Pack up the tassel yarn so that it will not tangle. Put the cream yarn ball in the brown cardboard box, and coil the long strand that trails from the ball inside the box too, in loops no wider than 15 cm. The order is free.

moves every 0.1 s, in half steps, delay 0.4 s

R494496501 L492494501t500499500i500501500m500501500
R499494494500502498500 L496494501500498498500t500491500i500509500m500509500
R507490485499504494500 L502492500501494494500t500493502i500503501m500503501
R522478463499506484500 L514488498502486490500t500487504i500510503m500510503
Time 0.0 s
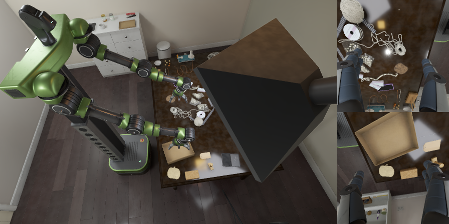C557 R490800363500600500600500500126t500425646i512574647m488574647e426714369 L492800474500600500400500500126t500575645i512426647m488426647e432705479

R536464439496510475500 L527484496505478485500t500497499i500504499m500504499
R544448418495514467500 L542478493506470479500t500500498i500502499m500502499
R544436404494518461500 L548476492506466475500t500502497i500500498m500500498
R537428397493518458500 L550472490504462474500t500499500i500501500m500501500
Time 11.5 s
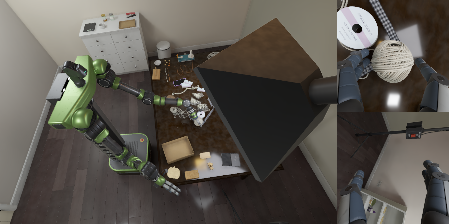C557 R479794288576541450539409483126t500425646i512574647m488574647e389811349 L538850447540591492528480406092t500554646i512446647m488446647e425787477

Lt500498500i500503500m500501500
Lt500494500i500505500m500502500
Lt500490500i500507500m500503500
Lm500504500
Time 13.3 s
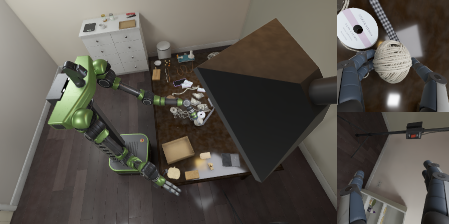C557 R479794288576541450539409483126t500425646i512574647m488574647e389811349 L538848447541591492528479406071t500544646i512455647m488457647e424788477

L485360506496492487500
L481360507496494485500t500491499i500510500m500508500
L476362508496496485500
L472364508497498483500
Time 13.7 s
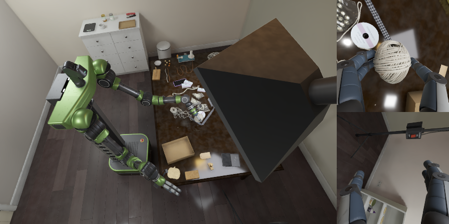C557 R479794288576541450539409483126t500425646i512574647m488574647e389811349 L537830447544589492531477408068t500542645i512456646m488458646e421792477

L470364509497500483500
L466364511497500481500
L466364511497500483500
L464364512499498484500
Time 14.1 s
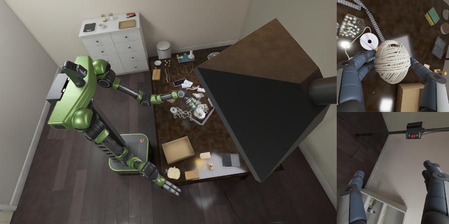C557 R479794288576541450539409483126t500425646i512574647m488574647e389811349 L534804448552585492532472410065t500541645i512457646m488460647e419794477

L464366512499498484500
L464370512499498484500
L466378511496500485500t500490499i500509499m500506499
L472404510498500488500
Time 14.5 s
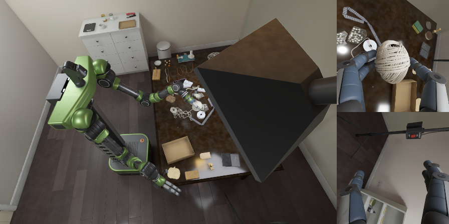C557 R479794288576541450539409483126t500425646i512574647m488574647e389811349 L529782449561579491529467410063t500540645i512459647m488461647e420793477

L479432507
L487462504t500493500
R498498502 Lt500494500i500506500m500504500
L495492503t500495500
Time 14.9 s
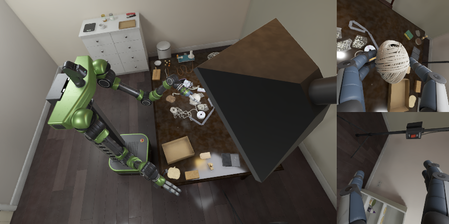C557 R479794288576541450539409483126t500425646i512574647m488574647e389811349 L525763450567574491527464411062t500539645i512459647m488462647e423790477

Lt500496500i500504500m500502500
Lt500498500
L498498502i500503500m500501500
Lt500499500
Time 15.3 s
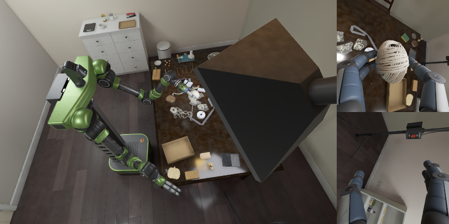C557 R479794288576541450539409483126t500425646i512574647m488574647e389811349 L522754451569571490526463411060t500538645i512460646m488462646e425788477

hold
hold
Lt500497500
Li500504500
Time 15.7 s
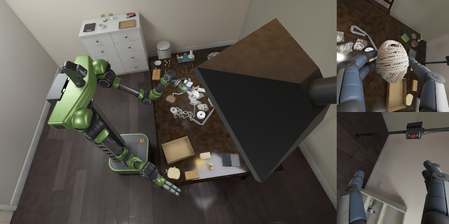C557 R479794288576541450539409483126t500425646i512574647m488574647e389811349 L522754451569571490526463411060t500538645i512460647m488462647e425788478

Lt500496500m500502500
hold
L498494502498500498500t500497500
L495480503499500496500i500503500
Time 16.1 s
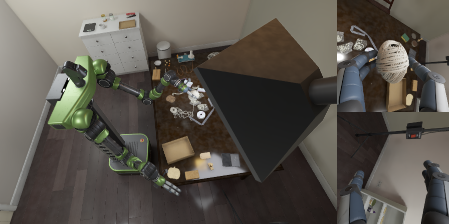C557 R479794288576541450539409483126t500425646i512574647m488574647e389811349 L522754451569571490526463411061t500539646i512460647m488462647e425788477

L493456503499500494500
L491418503500500490500i500504500m500501500
L491390503498500488500t500498500
L489368504497500483500
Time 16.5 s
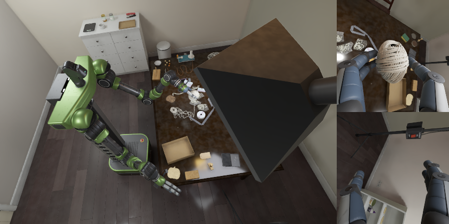C557 R479794288576541450539409483126t500425646i512574647m488574647e389811349 L522754451570571490526463411060t500539646i512460647m488462647e425788478

L487360504497498483500
L485358506497498481500
L483358505497498481500
L483358505497500481500
